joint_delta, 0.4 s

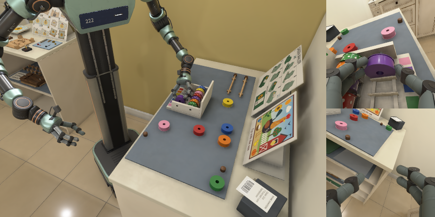R joints -35 50 105 121 -25 -25, 405 -309 125, 67 58 -47, 74 -55 37, 56, tips 0 -37 145, 12 36 146, -12 37 147. L joints -29 31 93 110 -41 -35, 381 252 61, 60 -67 -43, -79 -48 -38, 48, tips 0 33 145, 12 -30 147, -12 -35 147. Torso joints 907. Base. Camera 1082 -358 782, -62 43 -66, 57 82 0

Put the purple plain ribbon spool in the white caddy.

Rt500500500i500500500m500500500 L500500500500500500507t500502500i500496500m500496500 B500500500
